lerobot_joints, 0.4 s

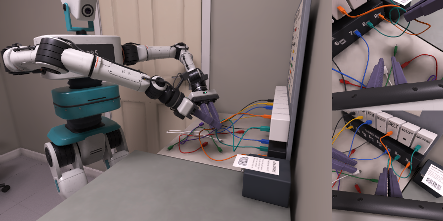R joints 94 -4 -116 68 63 -17 -132, 599 225 928, 47 67 -57, 82 -57 0, 4. L joints 102 80 -124 116 56 -31 37, 519 333 875, 64 -21 -74, -31 -95 1, 22. Torso joints 351. Base. Camera 1013 -391 1193, -71 64 -27, 68 73 -4
{"right_j1.pos": 94.1, "right_j2.pos": -4.3, "right_j3.pos": -116.5, "right_j4.pos": 68.1, "right_j5.pos": 63.0, "right_j6.pos": -16.6, "right_j7.pos": -131.6, "right_grip.pos": 3, "left_j1.pos": 101.8, "left_j2.pos": 79.5, "left_j3.pos": -124.5, "left_j4.pos": 116.3, "left_j5.pos": 55.9, "left_j6.pos": -30.7, "left_j7.pos": 37.3, "left_grip.pos": 17, "t1.pos": 350.9, "forward.pos": 0.0, "left.pos": 0.0, "turn_left.pos": 0.0}

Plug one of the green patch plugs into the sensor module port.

{"right_j1.pos": 94.3, "right_j2.pos": -4.2, "right_j3.pos": -116.5, "right_j4.pos": 68.2, "right_j5.pos": 63.4, "right_j6.pos": -16.5, "right_j7.pos": -131.8, "right_grip.pos": 0, "left_j1.pos": 97.5, "left_j2.pos": 76.1, "left_j3.pos": -124.1, "left_j4.pos": 112.5, "left_j5.pos": 56.3, "left_j6.pos": -22.2, "left_j7.pos": 32.2, "left_grip.pos": 17, "t1.pos": 349.2, "forward.pos": 0.0, "left.pos": 0.0, "turn_left.pos": 0.0}
